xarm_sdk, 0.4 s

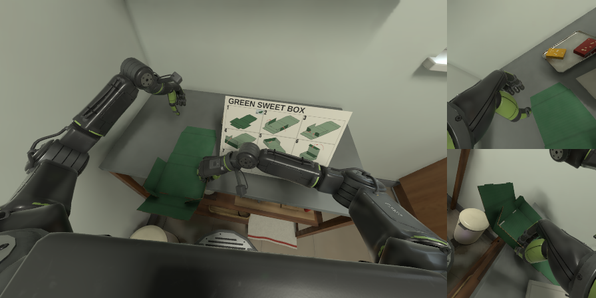R 343 94 859, 5 20 -98, -8 98 20, 0, tips 17 40 123, 22 52 125, 5 50 124, -13 46 121, -28 49 109. L 587 229 1001, -5 -13 -99, -99 10 3, 45, tips 15 -17 125, 21 -77 125, 4 -77 125, -12 -78 122, -27 -80 109. Base. Head 5 55. Camera 96 7 1434, 57 5 -82, 9 -100 0
right.set_servo_cartesian([343.1, 94.2, 859.2, 168.5, 3.5, -175.8])
right.set_gripper_position(0)
right.move_thumb(16.6, 39.9, 123.4)
right.move_index(21.8, 52.2, 125.3)
right.move_middle(4.8, 49.7, 124.3)
right.move_ring(-12.6, 46.3, 120.9)
right.move_little(-27.5, 49.3, 109.3)
left.set_servo_cartesian([587.2, 228.8, 1000.8, 178.1, -8.0, -95.4])
left.set_gripper_position(396)
left.move_thumb(14.6, -17.1, 124.6)
left.move_index(20.8, -76.7, 125.1)
left.move_middle(4.3, -76.9, 125.2)
left.move_ring(-12.5, -77.8, 121.5)
left.move_little(-27.4, -79.6, 109.5)
base.move(0.0, 0.0, 0.0)
head.move(4.9, 55.0)

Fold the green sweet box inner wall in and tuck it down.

right.set_servo_cartesian([335.7, 102.8, 865.5, 180.6, 12.8, -175.7])
right.move_thumb(19.1, 72.7, 105.5)
right.move_index(19.3, 30.0, 114.3)
right.move_middle(4.9, 42.3, 120.6)
right.move_ring(-11.5, 41.9, 118.3)
right.move_little(-27.4, 49.3, 109.3)
left.set_servo_cartesian([586.4, 228.7, 1000.4, 178.1, -8.1, -95.5])
left.set_gripper_position(398)
left.move_thumb(14.7, -16.8, 124.6)
left.move_index(20.8, -77.0, 125.2)
left.move_ring(-12.5, -77.6, 121.5)
left.move_little(-27.4, -79.5, 109.5)
